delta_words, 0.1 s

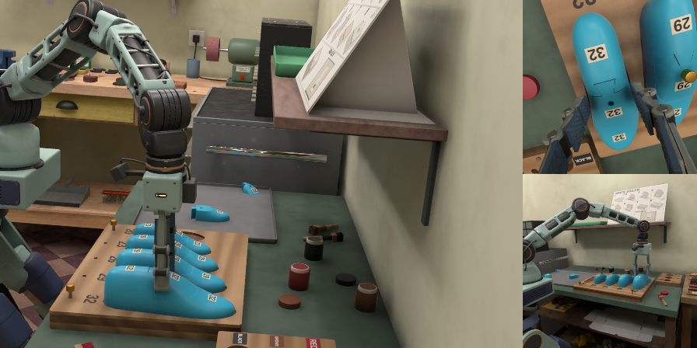R -129 473 1077, 3 100 4, 0 -4 100, 57. Base. Camera 573, 2 26 97, 100 -8 0

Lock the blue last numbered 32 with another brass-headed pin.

R left 1 up 9 ccw 1 B500500500
